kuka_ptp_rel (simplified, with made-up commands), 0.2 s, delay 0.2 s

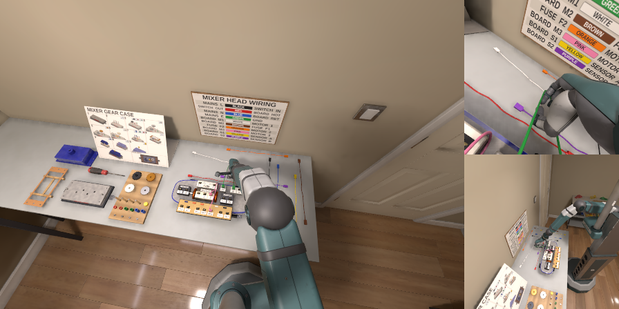R joints -93 73 74 -1 23, -6 669 56, -24 -2 -97, 26 96 -9, 1, tips 18 35 106, 19 58 107, 6 43 73. Torso joints 813. Base. Head 82 58. Camera -51 240 931, 7 52 -85, 99 -14 0

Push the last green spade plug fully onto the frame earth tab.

PTP_REL {A1 -0.15, A2 -2.12, A3 2.54, A4 -0.45, A5 0.12}
GRIP(2.6)
